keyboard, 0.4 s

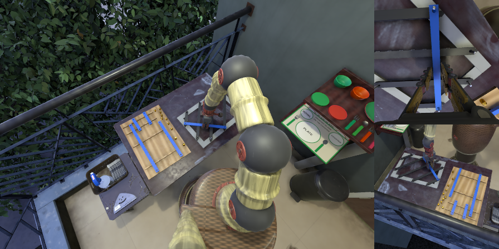R 131 1022 483, 0 100 0, -11 0 -99, 27. Base. Camera 1682, 0 90 43, 100 0 0

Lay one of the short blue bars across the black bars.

> r4
